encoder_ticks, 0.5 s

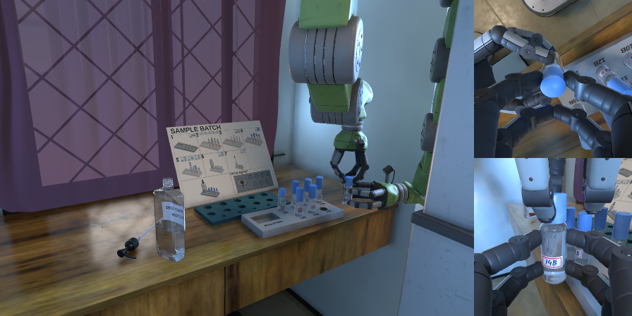R joints 54 6 -10 55 132 -154 21, 316 -166 849, 35 94 0, 94 -35 0, 19, tips 19 -16 144, 18 19 146, -18 18 145, -18 -16 145. L joints -55 -5 52 49 40 -118 -26, 333 -168 901, 0 -1 -100, 51 86 -1, 17, tips 19 16 146, 18 -17 146, -18 -4 142, -18 6 142. Torso joints 825. Base. Camera -331 592 1206, 85 -47 -25, -48 -88 1
2660,2112,1934,2669,3554,293,2282,19,19,-16,144,18,19,146,-18,18,145,-18,-16,145,1421,1995,2639,2604,2505,705,1754,17,19,16,146,18,-17,146,-18,-4,142,-18,6,142,825,0,0,2048

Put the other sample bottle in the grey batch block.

2659,2113,1934,2669,3553,292,2281,5,19,1,137,18,-5,136,-18,-5,136,-18,10,131,1421,1996,2639,2604,2506,703,1751,22,19,19,147,18,-20,147,-18,-7,142,-18,9,143,825,0,0,2048
